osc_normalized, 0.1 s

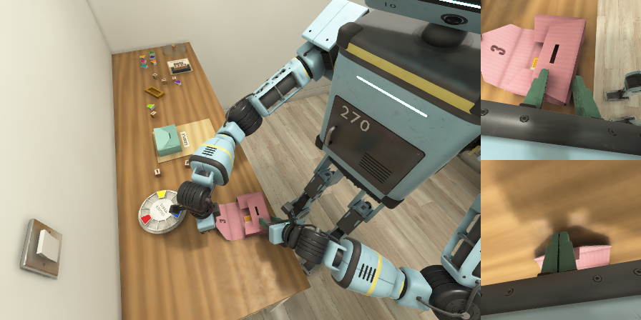R 534 -134 833, -12 4 -99, -34 -94 0, 0. L 373 -36 849, 2 -74 -67, -92 24 -30, 36. Base. Camera 621 171 1573, -34 -51 -79, -83 55 0

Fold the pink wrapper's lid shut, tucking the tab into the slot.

[-0.031, 0.012, 0.028, 0.013, 0.049, 0.000, 0.91, 0.000, 0.000, 0.000, 0.000, 0.000, 0.000, 0.35, 0.000, 0.000, 0.000]
